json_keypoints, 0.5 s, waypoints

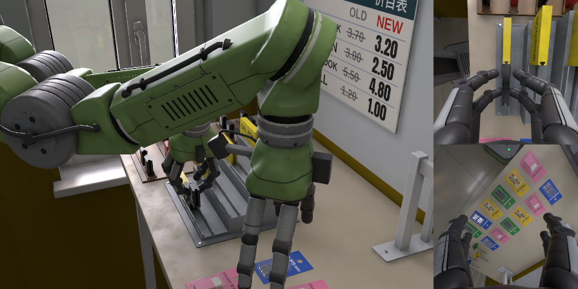R 337 -491 1051, 0 0 -100, 83 56 0, 126, tips 18 -74 147, 18 74 147, -18 74 147, -18 -74 147. L 424 -114 914, 5 26 -96, 98 -22 -1, 23, tips 19 19 146, 18 -19 146, -18 -12 145, -18 13 145. Base. Camera 30 -833 1429, 48 75 -46, 84 -55 -2
{"right": {"points": [336.9, -491.5, 1171.5, 276.2, -532.2, 1051.5, 397.4, -450.7, 1051.4], "thumb": [18.4, -73.8, 146.7], "index": [18.4, 73.7, 146.7], "middle": [-18.4, 73.7, 146.7], "ring": [-18.4, -73.7, 146.7]}, "left": {"points": [418.0, -144.9, 1029.9, 445.1, -118.7, 913.9, 403.4, -109.3, 914.2], "thumb": [18.6, 19.2, 146.3], "index": [18.4, -19.4, 146.3], "middle": [-18.4, -11.9, 144.8], "ring": [-18.4, 12.7, 144.6]}, "base": [0.0, 0.0, 0.000]}

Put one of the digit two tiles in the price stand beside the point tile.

{"right": {"middle": [-18.4, 73.6, 146.7]}, "left": {"points": [418.1, -144.8, 1016.5, 445.5, -118.9, 900.5, 403.4, -109.3, 900.8], "thumb": [18.6, 19.3, 146.3], "index": [18.4, -20.0, 146.5], "middle": [-18.4, 3.4, 137.8], "ring": [-18.4, -3.1, 136.9]}, "base": [0.1, -0.1, 0.000]}
